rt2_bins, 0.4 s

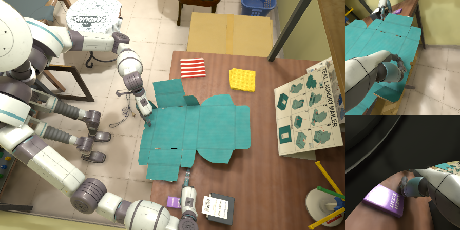R 878 -366 751, 2 21 -98, 7 97 21, 0, tips 44 96 117, 37 172 126, 8 50 80. L 577 57 764, -15 13 -98, -70 69 20, 0, tips 44 -96 117, 40 -137 149, 8 -50 80. Base. Camera 849 -447 1881, -8 41 -91, 99 12 -3

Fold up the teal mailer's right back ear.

0 128 159 128 128 128 128 255 128 128 128 128 128 128 128 128 128 128 128 137 128 128 128 255 128 128 128 128 129 129 128 128 128 128 128 128
